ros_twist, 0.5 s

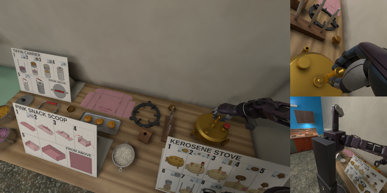R 427 -403 157, 0 0 -100, 70 71 0, 11, tips 12 28 104, 19 52 105, 5 52 105, -9 36 47, -18 35 43. Base. Camera 127 -10 757, 62 -5 -78, -8 -100 0

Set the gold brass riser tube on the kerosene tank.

twist: {linear: {x: -0.003, y: 0.001, z: -0.009}, angular: {x: 0.00, y: 0.00, z: 0.00}}
gripper: {position: 0.000}
thumb: {thumb_x: 0.000, thumb_y: 0.000, thumb_z: 0.000}
index: {index_x: 0.000, index_y: 0.000, index_z: 0.000}
middle: {middle_x: 0.000, middle_y: 0.000, middle_z: 0.000}
ring: {ring_x: 0.000, ring_y: 0.000, ring_z: 0.000}
little: {little_x: 0.000, little_y: 0.000, little_z: 0.000}
cmd_vel: {linear: {x: 0.000, y: 0.000}, angular: {z: 0.000}}
